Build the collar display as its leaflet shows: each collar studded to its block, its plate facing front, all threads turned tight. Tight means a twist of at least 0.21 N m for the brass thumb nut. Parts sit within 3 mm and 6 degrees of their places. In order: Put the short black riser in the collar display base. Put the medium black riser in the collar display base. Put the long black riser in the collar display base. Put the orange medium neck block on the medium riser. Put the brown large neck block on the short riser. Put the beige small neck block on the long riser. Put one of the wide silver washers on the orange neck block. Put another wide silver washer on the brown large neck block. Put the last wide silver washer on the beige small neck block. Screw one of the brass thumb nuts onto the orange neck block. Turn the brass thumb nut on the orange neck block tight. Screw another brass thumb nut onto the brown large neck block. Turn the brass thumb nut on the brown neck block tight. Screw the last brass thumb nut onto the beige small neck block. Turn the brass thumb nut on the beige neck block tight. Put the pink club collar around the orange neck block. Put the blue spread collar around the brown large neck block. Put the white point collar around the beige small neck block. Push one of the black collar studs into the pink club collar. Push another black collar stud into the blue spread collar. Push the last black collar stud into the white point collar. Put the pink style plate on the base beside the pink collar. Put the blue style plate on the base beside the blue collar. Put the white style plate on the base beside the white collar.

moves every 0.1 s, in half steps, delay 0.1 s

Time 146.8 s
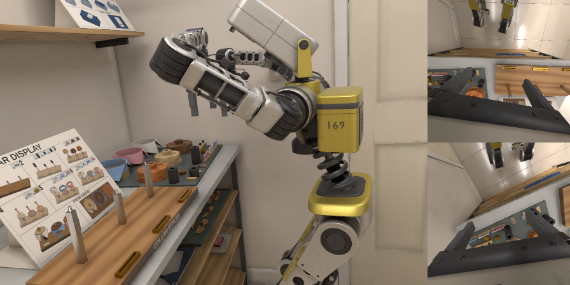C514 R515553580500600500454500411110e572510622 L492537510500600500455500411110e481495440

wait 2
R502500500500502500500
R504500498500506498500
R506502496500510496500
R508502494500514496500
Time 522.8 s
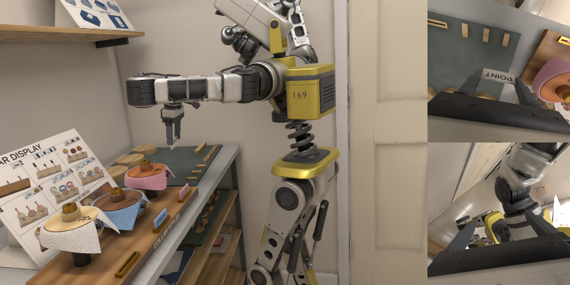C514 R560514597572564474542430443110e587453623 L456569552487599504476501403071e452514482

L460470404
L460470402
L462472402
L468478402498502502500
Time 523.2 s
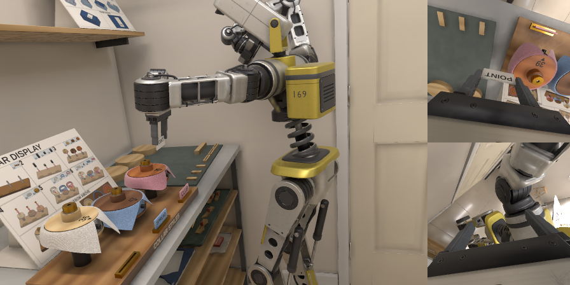C514 R561514597572564474542430443110e587452624 L447562531487599504476501403071e463515460

L476486399
L486494395
L496500392
L502506394500500500500e587530447
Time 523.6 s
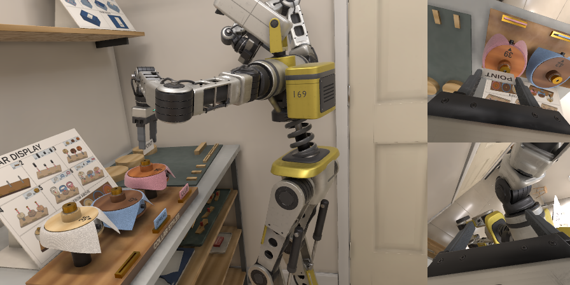C514 R560514597572564474542430443110e587452624 L443560508486599504475500403071e478519444

L504510394e584534459
L502516394
L502524394498502500500
L502528396
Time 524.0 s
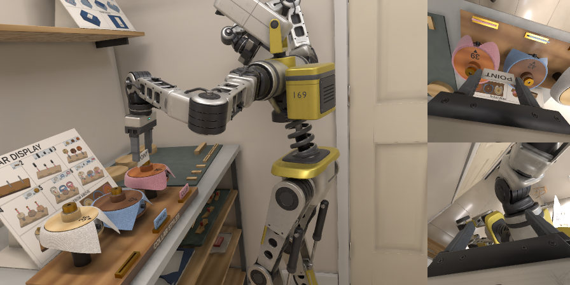C514 R560514597572564474542430443110e587453623 L443563485486599504475501403071e497526433

L502528398e567520488
L502528398
L502530396
L504532396
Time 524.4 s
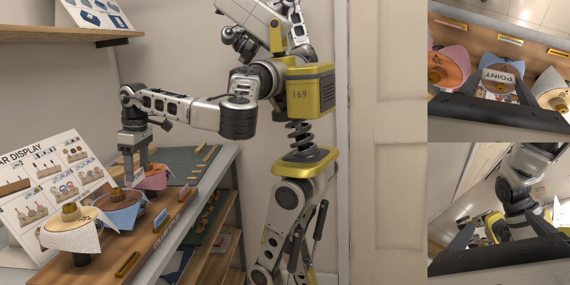C514 R560514597572564474542430443110e587452624 L443569462486599504474500403071e513529430

L504532398500502500500e536510500
L502534398e528510500
L500536400e518508501
L502538400e510508501
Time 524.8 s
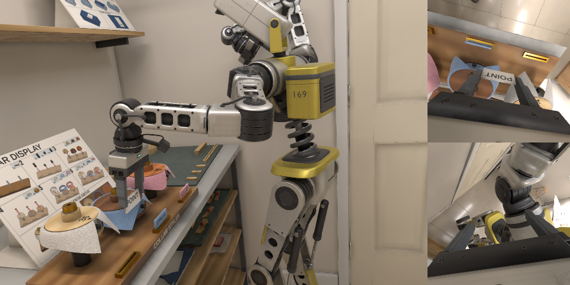C514 R561514597572564474542430443110e587452624 L444577439487599505473501404071e522531429

L502538400e504508502
L502540404
L501540414498502500500
L499542446
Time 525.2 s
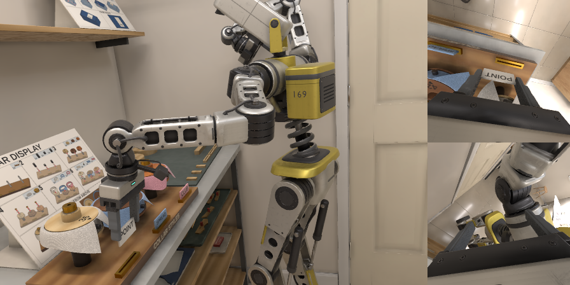C514 R561514597572564474542430443110e587452624 L444585417487599505473501404071e523533430

L499540480
L498524498
hold
hold
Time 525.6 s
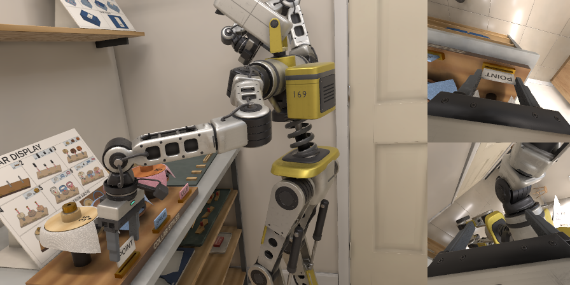C514 R561514597572564474542430443110e587452624 L444592412487599504473500404071e521534430

hold
hold
L498508500
L498518502
L498520502
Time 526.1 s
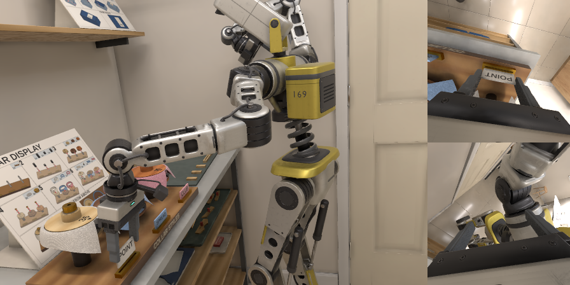C514 R561514597572564474542430443110e587452624 L444593412486599504473500404071e521534430

L500516500
hold
L500506500
hold
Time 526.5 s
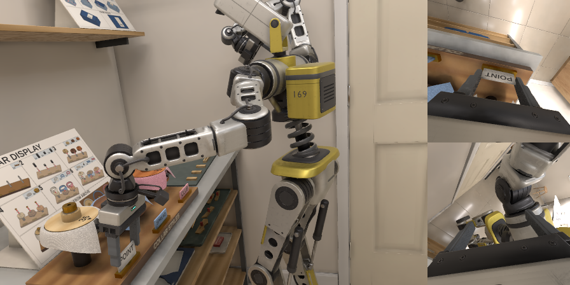C514 R561514597572565474542430443110e587452624 L444596413486599504473500404071e521535430

hold
hold
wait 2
L498506500
L498512500
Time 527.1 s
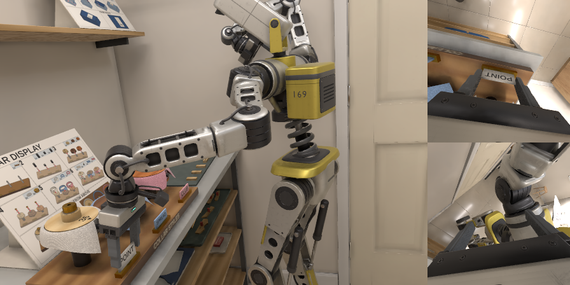C514 R561514597572564474542430443110e587452624 L444596413487599504473500404071e520535430

hold
L500504500500500502511
hold
L500500500
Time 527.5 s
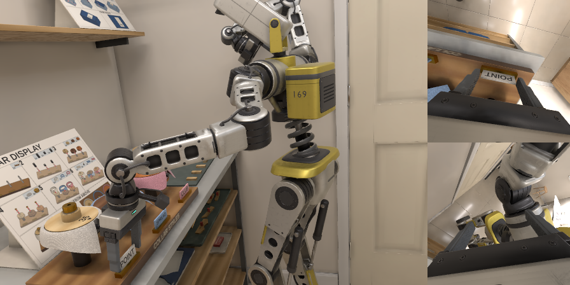C514 R561514597572564474542430443110e587452624 L444598413486599504473500404082e520536430

hold
L500496500
L500482500
L502462498
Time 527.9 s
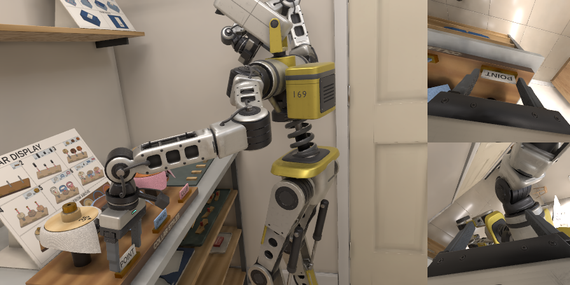C514 R560514597572564474542430443110e587452624 L444597413486599504473500404082e521536430

L509438485e508488498
L518424469
L527422454
L535426448
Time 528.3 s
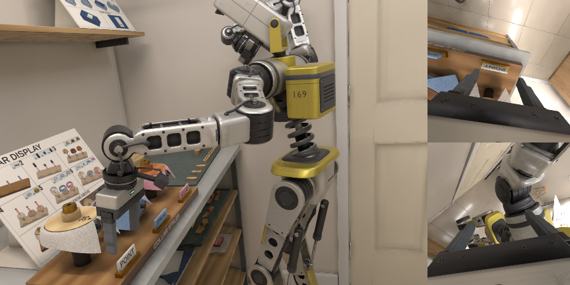C514 R561514597572564474542430443110e587452624 L447583408486599504473500404082e522532430

L535428446
L533434446500500498500
L526448458
L516466473
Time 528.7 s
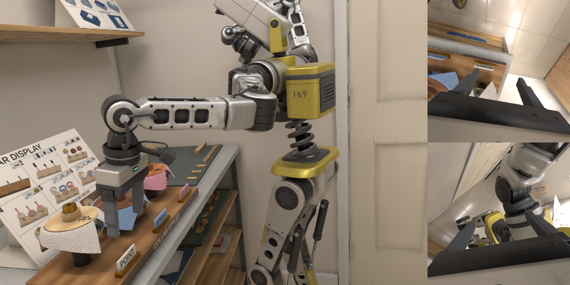C514 R561514597572564474542430443110e587452624 L454568396486599504473500404082e524526429

L507484488
L502496496
hold
L500500500
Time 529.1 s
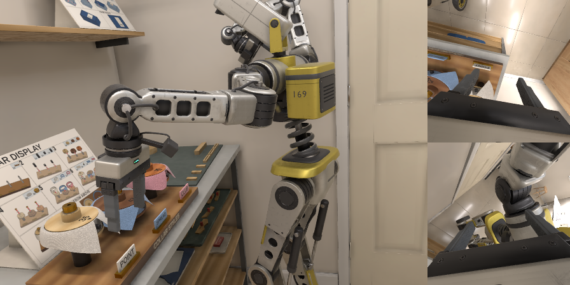C514 R561514597572564474542430443110e587452624 L455564394487599504473500404082e523523429

hold
hold
hold
hold
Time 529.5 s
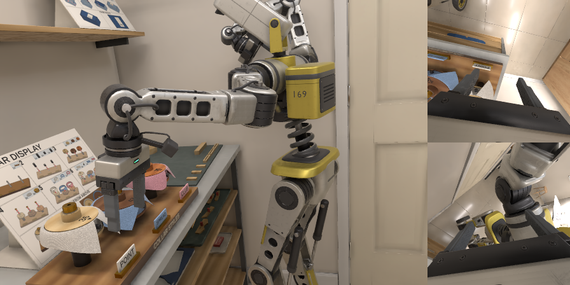C514 R561514597572564474542430443110e587452624 L455564394487599504473500404082e523523429

hold
hold
hold
hold
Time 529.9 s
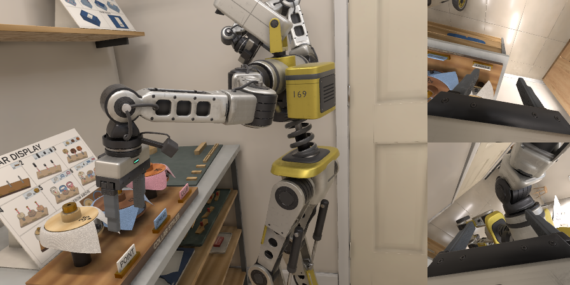C514 R561514597572564474542430443110e587452624 L455564394487599504473500404082e523523429

done
